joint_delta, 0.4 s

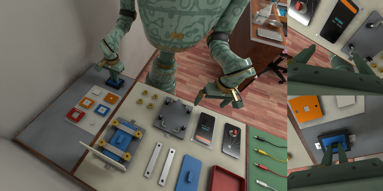R joints -24 1 10 118 42 -113 51, 208 -297 39, 1 0 -100, -38 -93 0, 17. L joints 8 -5 -8 101 49 -139 60, 373 174 104, 0 0 -100, 0 -100 0, 110. Torso joints 525. Base. Camera 709 -128 602, -58 0 -82, -7 100 5

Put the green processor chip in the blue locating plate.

R500502499494498507497499 B500500500
